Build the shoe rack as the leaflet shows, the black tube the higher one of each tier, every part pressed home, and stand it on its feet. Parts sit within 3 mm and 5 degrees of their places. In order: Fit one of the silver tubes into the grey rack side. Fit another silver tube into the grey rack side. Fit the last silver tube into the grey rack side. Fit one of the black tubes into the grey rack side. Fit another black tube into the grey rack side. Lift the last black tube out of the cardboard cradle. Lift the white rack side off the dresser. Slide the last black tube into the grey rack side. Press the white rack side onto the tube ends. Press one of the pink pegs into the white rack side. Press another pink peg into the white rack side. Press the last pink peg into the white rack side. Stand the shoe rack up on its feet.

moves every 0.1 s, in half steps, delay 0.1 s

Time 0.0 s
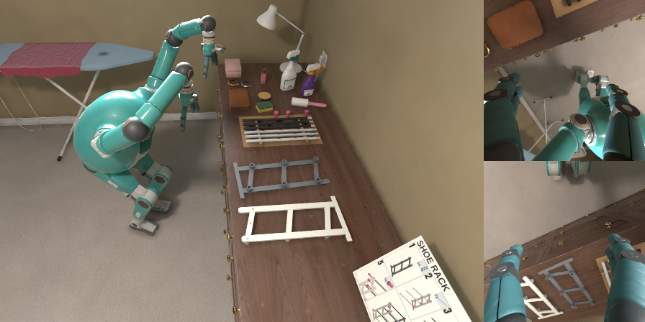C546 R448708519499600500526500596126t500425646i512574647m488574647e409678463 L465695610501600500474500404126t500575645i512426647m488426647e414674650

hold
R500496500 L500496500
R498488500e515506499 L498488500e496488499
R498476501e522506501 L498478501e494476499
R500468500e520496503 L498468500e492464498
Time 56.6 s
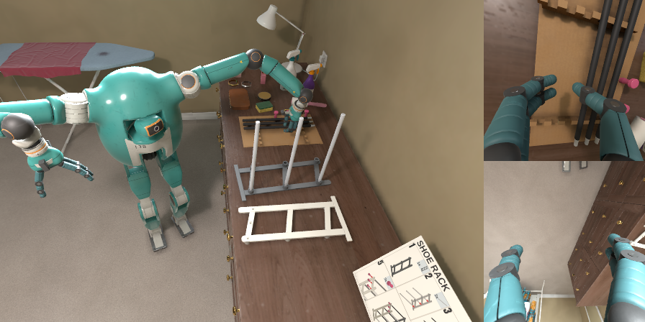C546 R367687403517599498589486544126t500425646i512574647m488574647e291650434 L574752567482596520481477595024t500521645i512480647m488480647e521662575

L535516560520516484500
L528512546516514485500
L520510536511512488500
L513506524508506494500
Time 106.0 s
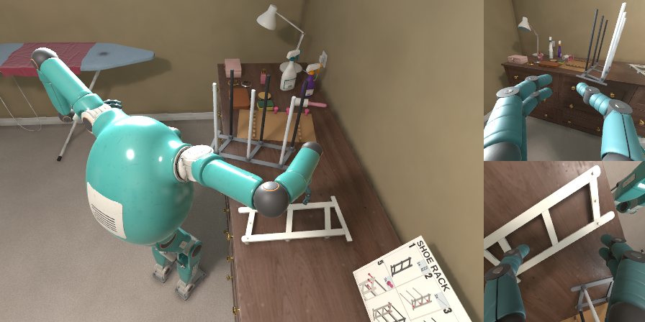C546 R558732428487599495405489531103t500439646i512559647m488559647e527653369 L355723555593505536536501407038t500528645i512473647m488473646e311647526

R524570495495480486500t500506500i500489500m500489500
R521564497495482488500t500506500i500488500m500488500
R517554496494484490500t500507500i500489500m500489500
R515542497496488493500t500507500i500489500m500489500
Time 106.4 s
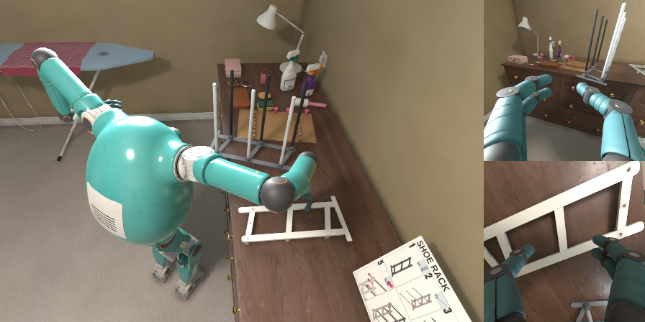C546 R562744427495599490402497520085t500445646i512547647m488547647e532654374 L355723555593505536536501407038t500528645i512473647m488473646e311647526

R511532498498490493500t500508500i500488500m500488500
R506518499t500508500i500488500m500488500
Rt500509500i500488500m500488500
Rt500509500i500489500m500489500
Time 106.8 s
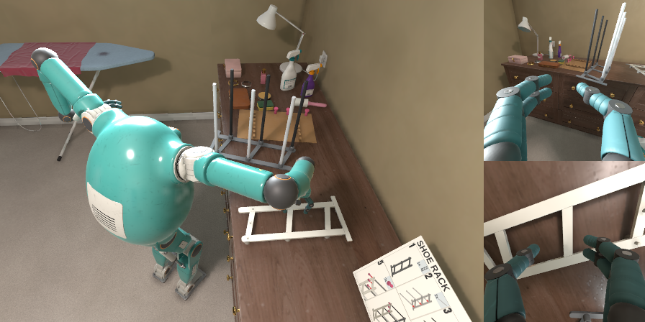C546 R564748427498599489401500515062t500455646i512534647m488534647e533654375 L355723555593505536536501407038t500528645i512473647m488473646e311647526

Rt500509500i500495500m500495500
Rt500511500i500495500m500495500
Rt500512500
Rt500505499i500495499m500495499
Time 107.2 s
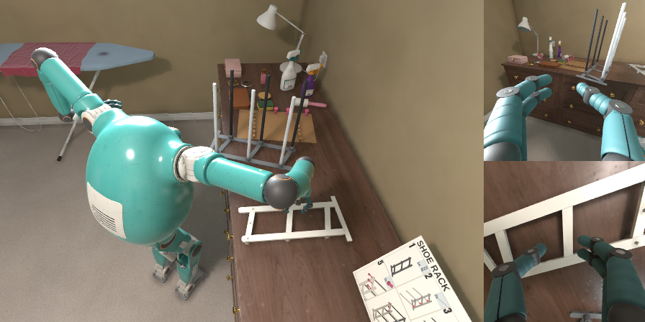C546 R564748427498599489401500516043t500467646i512527647m488527647e533654375 L355723555593505536536501407038t500528645i512473647m488473646e311647526

Rt500517495i500486496m500486496
R498504500t500504500i500499500m500499500
R497518497t500509498i500495499m500495499
R495534497t500498502i500505502m500505502
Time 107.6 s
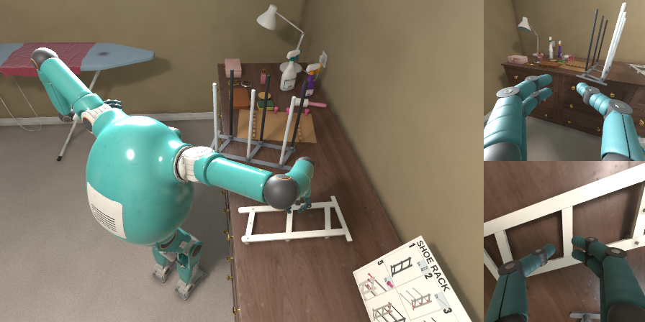C546 R563750426498599489401500516027t500477644i512521646m488521646e534654376 L355723555593505536536501407038t500528645i512473647m488473646e311647526

R491548496
R490554498502502500500
R493554496
R497546497
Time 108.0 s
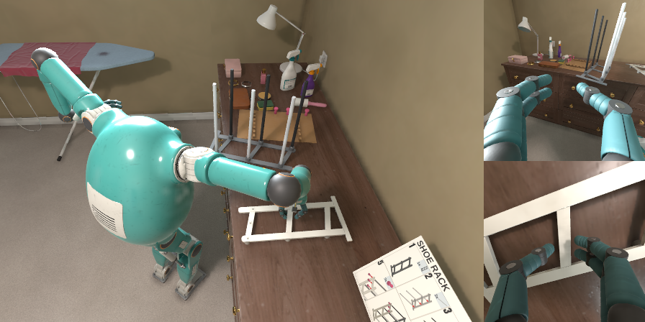C546 R562761426498599490401500517031t500475645i512523647m488523647e537656379 L355723555593505536536501407038t500528645i512473647m488473646e311647526

R498536500
R500524500
R500512500
hold
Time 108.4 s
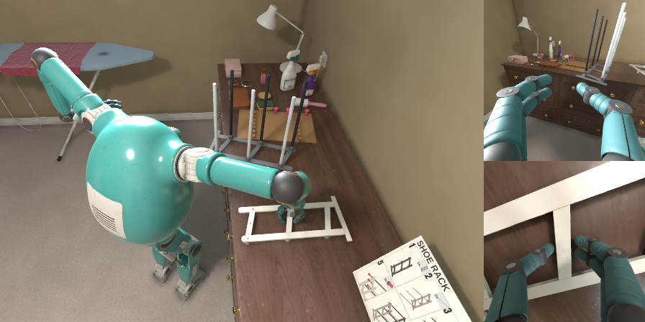C546 R561766425498599490401500517031t500475645i512523647m488523647e539657382 L355723555593505536536501407038t500528645i512473647m488473646e311647526

hold
Rt500502500i500497500m500497500
Rt500505500i500495500m500495500
Ri500495500m500495500
Rt500505500i500495500m500495500
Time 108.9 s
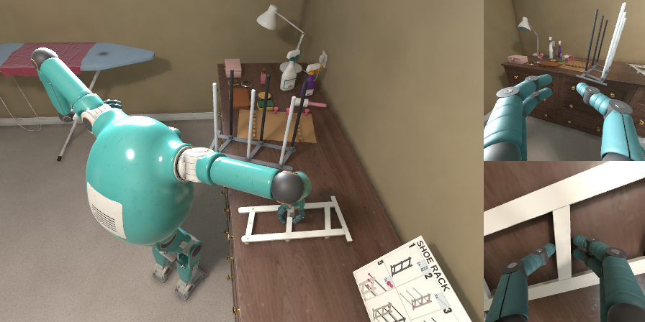C546 R561766425498599490401500517024t500479645i512520647m488520647e539657382 L355723555593505536536501407038t500528645i512473647m488473646e311647526

Rt500499500i500495500m500495500
Rt500499500i500495500m500495500
Rt500505499i500496499m500496499
Rt500523491i500486494m500486494
Rt500536480i500475488m500476488
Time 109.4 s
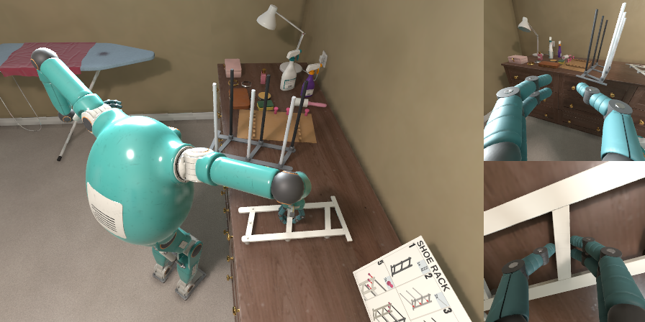C546 R561766425498599490401500517020t500479646i512516647m488516647e539657382 L355723555593505536536501407038t500528645i512473647m488473646e311647526

Rt500540474i500470484m500470484
R500498500i500470484m500470484
R500482500i500469483m500469483
R500462500
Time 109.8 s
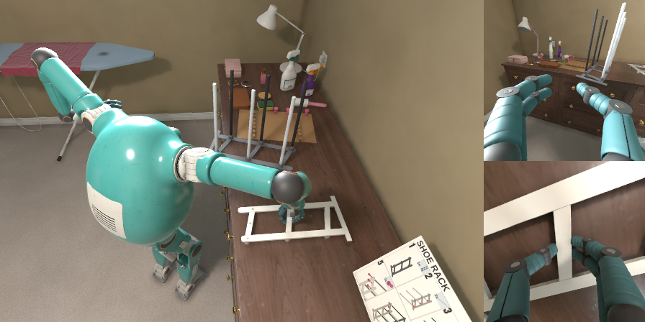C546 R561765425498599490401499517016t500483644i512516646m488516646e538657381 L355723555593505536536501407038t500528645i512473647m488473646e311647526

R500444500t500538476i500468483
R500432500e473490467
R500432500e475494469
R500442500e479496476
